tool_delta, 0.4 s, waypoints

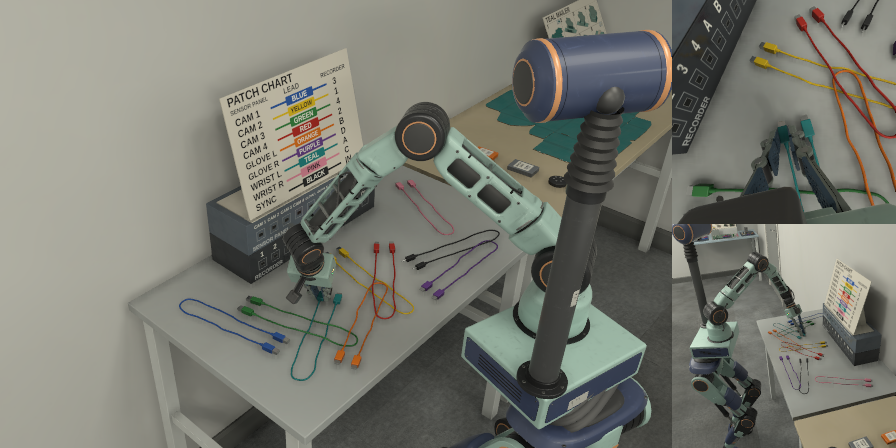R -33 1123 1343, 11 87 48, 97 0 -23, 16. Base. Camera 1149, 0 57 82, 100 0 0

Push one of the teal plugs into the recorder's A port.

R591500411517501469484 B500500500
